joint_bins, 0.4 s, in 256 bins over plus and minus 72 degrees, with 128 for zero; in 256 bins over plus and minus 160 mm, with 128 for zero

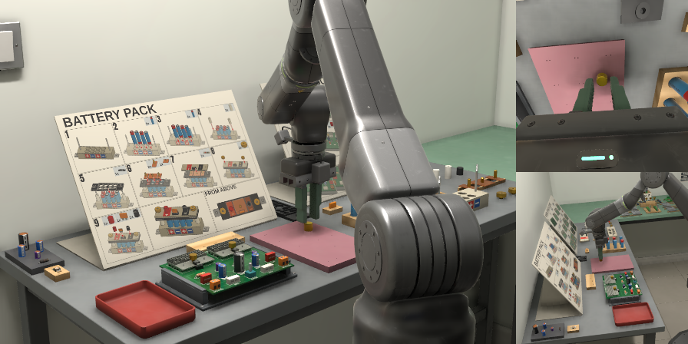R joints 38 56 64 0 60 -27, 509 -433 33, 1 0 -100, -20 -98 0, 25. Torso joints 434. Base. Camera -312 769 529, 60 -76 -27, -79 -62 -1

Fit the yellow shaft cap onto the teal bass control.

128 130 128 128 125 129 57 128 128 128 128
